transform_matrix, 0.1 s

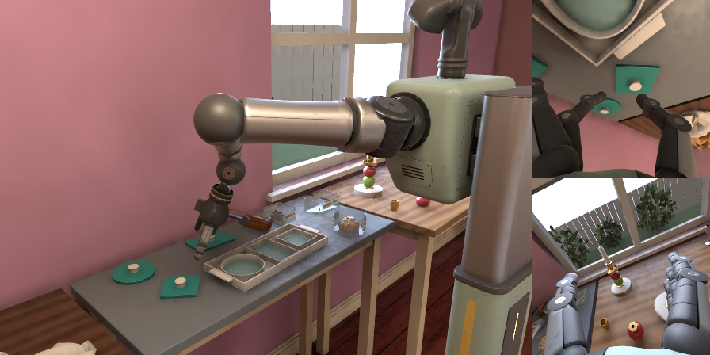R 317 -520 275, 100 -4 -7, -6 -95 -30, 126, tips 0 -75 145, 23 74 147, 0 74 147, -23 74 147. L 455 473 97, 21 33 -92, -80 60 3, 44, tips 0 32 145, 23 -102 129, 0 -30 146, -23 -102 129. Base. Camera -482 1011 631, 74 -61 -30, -64 -77 -1
right matrix: 0.056 -0.058 0.997 0.317 -0.303 -0.952 -0.039 -0.520 0.951 -0.300 -0.070 0.275; gripper: 0.126; thumb: 0.000 -0.075 0.145; index: 0.023 0.074 0.147; middle: 0.000 0.074 0.147; ring: -0.023 0.074 0.147
left matrix: -0.562 -0.800 0.210 0.455 -0.729 0.599 0.331 0.473 -0.391 0.032 -0.920 0.097; gripper: 0.044; thumb: 0.000 0.032 0.145; index: 0.023 -0.102 0.129; middle: 0.000 -0.030 0.146; ring: -0.023 -0.102 0.129
base: 0.000 0.000 0.000

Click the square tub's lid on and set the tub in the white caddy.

right matrix: 0.055 -0.059 0.997 0.317 -0.304 -0.952 -0.039 -0.520 0.951 -0.301 -0.071 0.275
left matrix: -0.499 -0.838 0.221 0.460 -0.759 0.546 0.355 0.518 -0.418 0.009 -0.908 0.074; thumb: 0.000 0.031 0.145; index: 0.023 -0.101 0.130; middle: 0.000 -0.029 0.146
